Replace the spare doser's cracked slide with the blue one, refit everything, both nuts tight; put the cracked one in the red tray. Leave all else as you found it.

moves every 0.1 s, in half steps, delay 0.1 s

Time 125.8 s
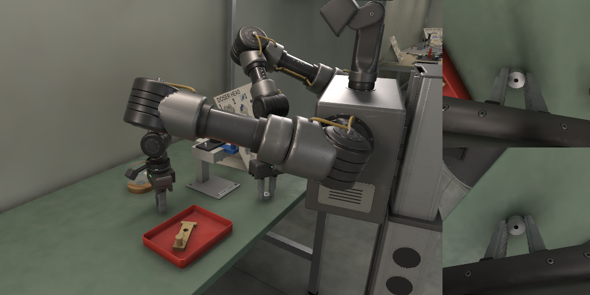C523 R540645491500600500408500460027e525533534 L458645475500600500458500591025e468550420

R500440504e533438514 L504434502
R498414512499498502500 L510404508
R496404523 L518394512500496500500
R491402541500496500500 L525392521500476500500e534420509
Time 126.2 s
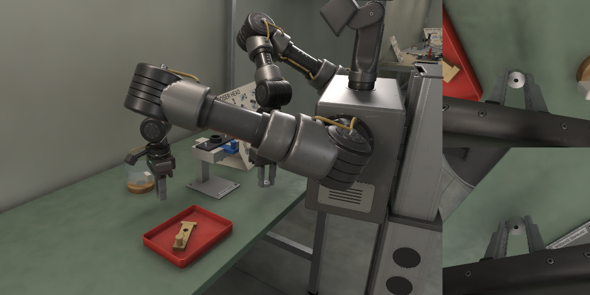C523 R539632493500600500409499459027e531522537 L459631475500600500458500591025e469543419

R486408554501496498500 L534400526500452500500e539420517
R485418565501496498500 L543414530498432499500e540426522
R483426573500496500500 L549424536500424500500e536442527
R480434582 L553436541500420500500e538448530
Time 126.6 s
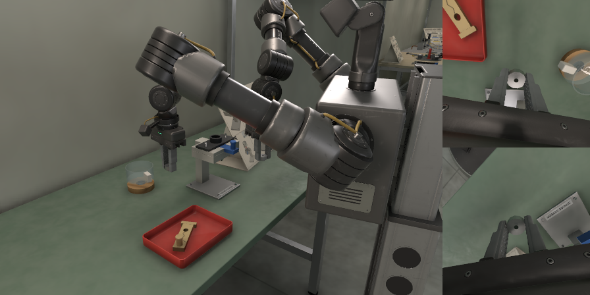C523 R536614504500600500410500457027e546509552 L466612481500600500429500570025e476527421

R477442588500496500500 L558444544500418500500e536458534
R477448592 L565450547501416498500e541458538
R477454595503496499500 L567456548501420498500e535468540
R476458597 L568462551501426498500e538470544
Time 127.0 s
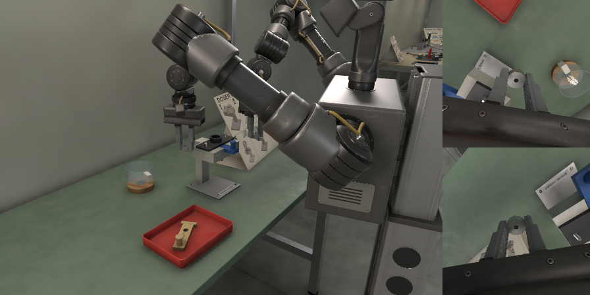C523 R532603522500600499411500455027e562505569 L479601490500600500402500520025e484518428

R475462596502496501500 L567470548500436500500e538474544
R474464597 L549490536500462500500e525488534
R475464596502498501500 L530508521500484500500
R478468581503498499500 L511514509
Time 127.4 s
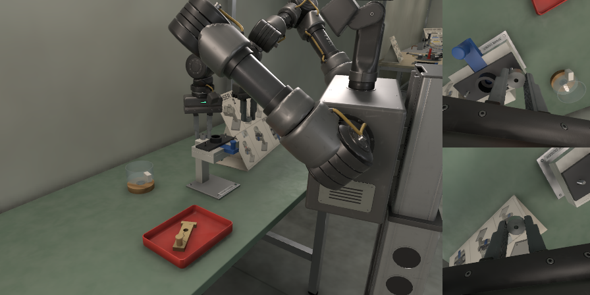C523 R527595542500600499412499453027e574505579 L490597498500600499401500484025e491513436

R482476561
R491486534
R498494512
hold
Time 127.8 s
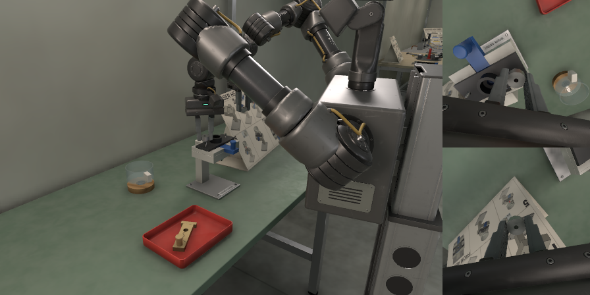C523 R524590553500600500412500452027e579505582 L491598499500600500401500483025e491514437

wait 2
L500502500
L503504499
L503508499
L503510499
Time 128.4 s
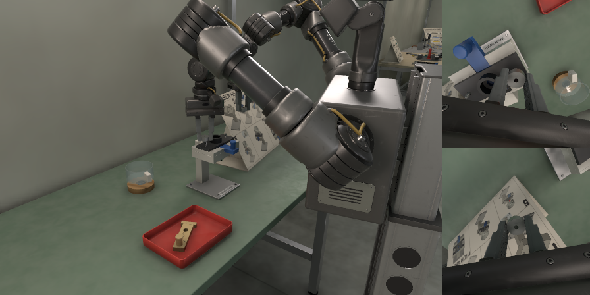C523 R524590553500600500412500452027e578505582 L491598499500600500401500483025e491514437

L500512500
L500512500
L500510500
L501506498
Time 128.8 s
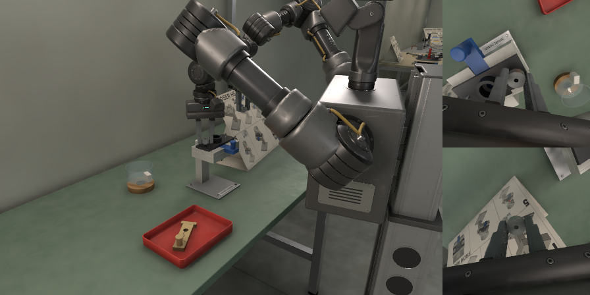C523 R524590553500600500412500452027e578505582 L491601499500600500401500483025e490516438

hold
hold
L500500500500546500500
L500500500500594500500e514482499
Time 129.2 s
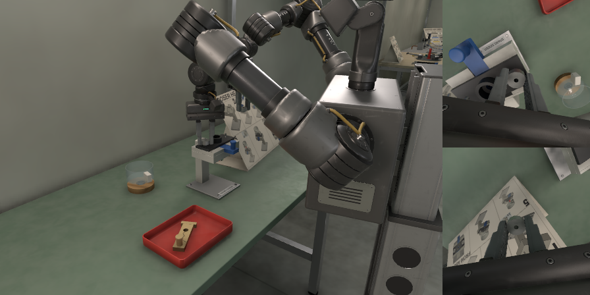C523 R524590553500600500412500452027e578505582 L491601499500600500401500485025e489516438

L500500500500618500500
L500500500500618500500
L500500500500618500500e521478500
L500500500500620500500
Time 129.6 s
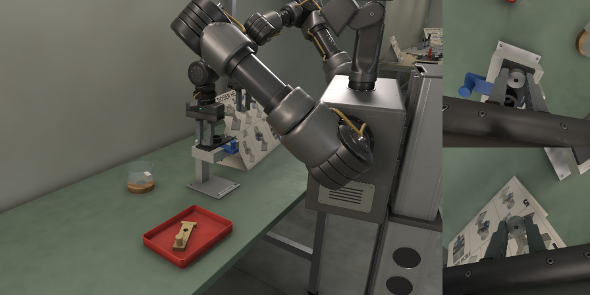C523 R524590553500600500412500452027e578505582 L491602499500600500421500561025e492513438

L500500500500620500500
L500500500500618500500e521480503
L501500498500618500500
L501500498500618500500
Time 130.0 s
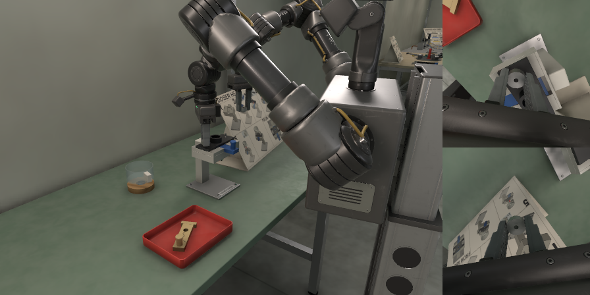C523 R524590553500600500412500452027e578505582 L491602499500600500492500600025e497509438

L501500498498618499500e526480507
L501500498500618500500
L501500498500618500500
L501500498497620501500
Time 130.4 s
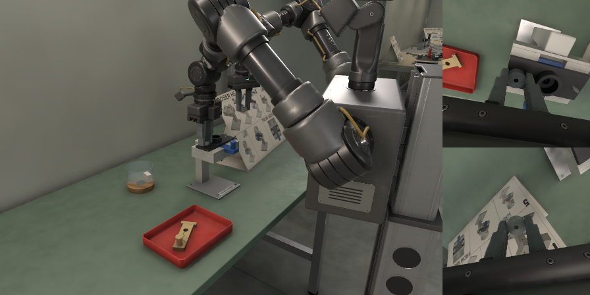C523 R524590553500600500412500452027e578505582 L491602499500600500568500573025e501505439

L501500498499620502500
L500500500500620500500e509496505
L500500500499618502500e497502501
L500500500499618502500
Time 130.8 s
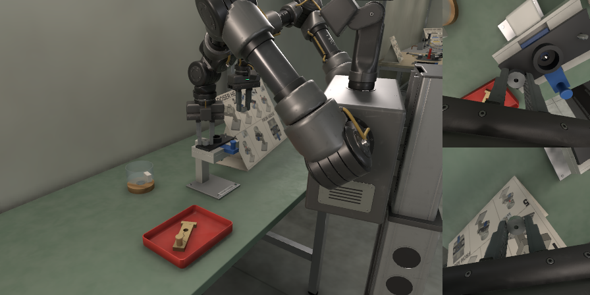C523 R524590553500600500412500452027e578505582 L492602499500600500600500498025e505502440

L500500500500620500500e502500501
L500500500499620502500e502500501
L500500500499618502500e499502502
L500500500500618500500e497502501
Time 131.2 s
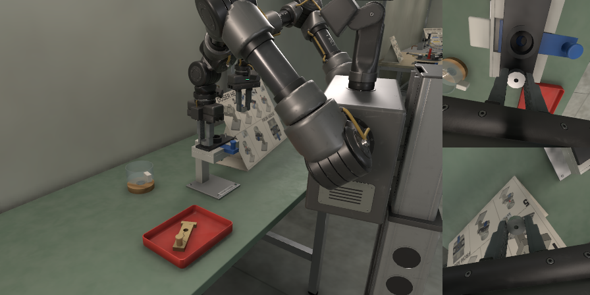C523 R524590553500600500412500452027e578505582 L492602499500600500565500424025e504503440

L500500500500618500500e500500500
L500500500500614500510
L500500500500574500500
L500500500500530500500
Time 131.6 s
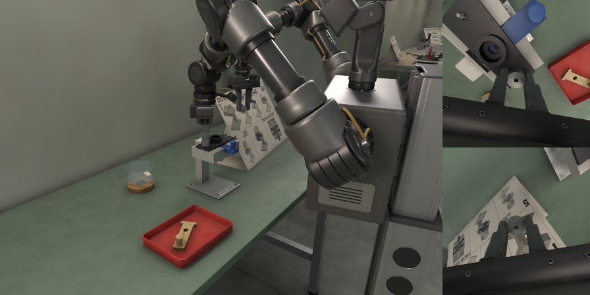C523 R524590553500600500412500452027e578505582 L492602499500600501492501400026e505502440

hold
hold
hold
L500498500500454500500
L500498500500408500500
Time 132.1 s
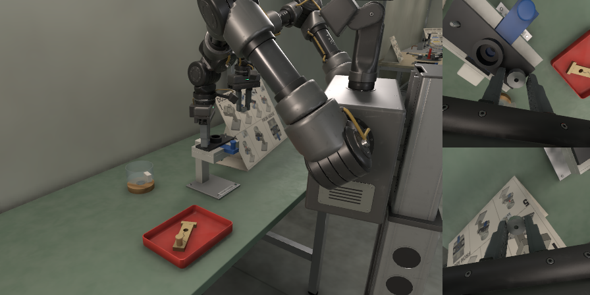C523 R524590553500600500412500452027e578505582 L492602499500600501486501401035e506502440

L500500500500382500500
L498500499500380500500
L500500500500380500500
L500500500500380500500
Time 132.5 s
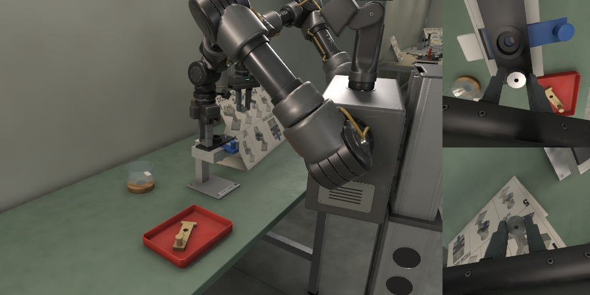C523 R524590553500600500412500452027e578505582 L491602499500600500555500417035e501505439

L500500500500382500500e483516498
L500500500500382500500
L501500498500382500500
L501500498500382500500
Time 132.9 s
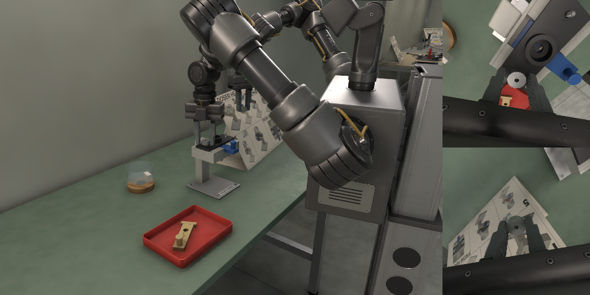C523 R524590553500600500412500452027e579505582 L491602499500600500599500485035e497509438

L500500500500382500500
L500500500500382500500
L502500501500380500500e486516501
L501500498500380500500
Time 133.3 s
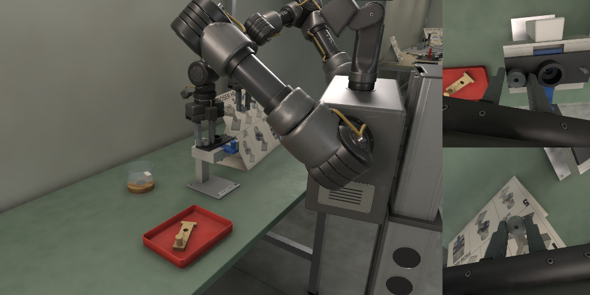C523 R524590553500600500412500452027e579505582 L491601499500600500577500563035e492513438

L500498500499382502500
L500500500500380500500
L500500500500382500500e495508502
L500500500500380500500e500500500
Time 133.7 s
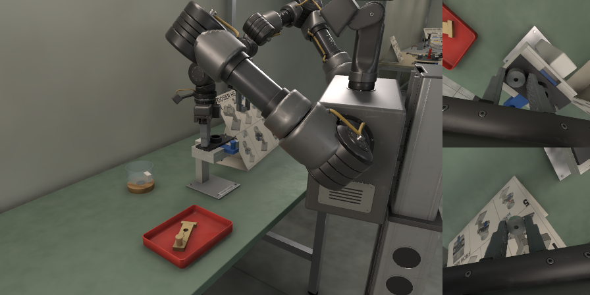C523 R524590553500600500412500452027e578505582 L492601499500600500505500600035e489517438

L503498499500382500500e502498501
L503500499500382500500e502498501
L500500500500382500500
L498500499500382500500e502498501
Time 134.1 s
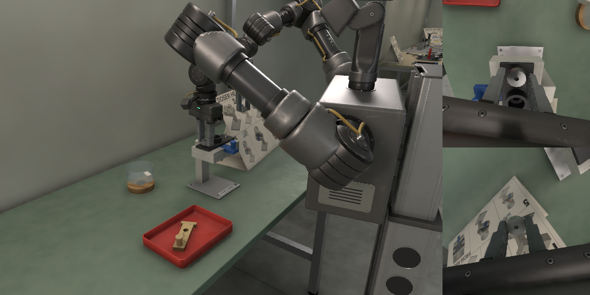C523 R524590553500600500412500452027e578505582 L492601499500600500429500570035e489517438

L498500499500382500500
L500498500500380500500e498502499
L502500501500380500500e501498498
L500500500500390500500
